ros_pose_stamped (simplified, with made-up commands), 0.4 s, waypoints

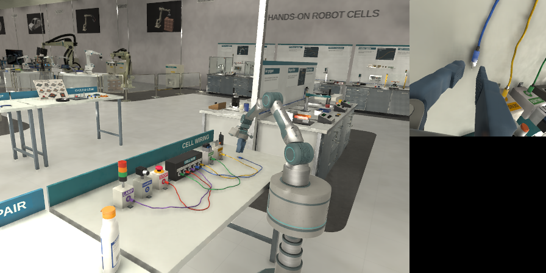R 491 -379 54, 8 34 -94, 25 90 35, 27. Base. Camera -56 1625 736, 37 -89 -27, -92 -39 4
pose: {position: {x: 0.4911, y: -0.3787, z: 0.0537}, orientation: {x: 0.131, y: 0.975, z: 0.176, w: 0.020}}
gripper: {position: 0.0274}
base: {forward: 0.0000, left: 0.0000, turn_left: 0.000}

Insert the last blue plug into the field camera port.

pose: {position: {x: 0.4740, y: -0.3656, z: 0.0363}, orientation: {x: 0.138, y: 0.974, z: 0.176, w: 0.022}}
gripper: {position: 0.0178}
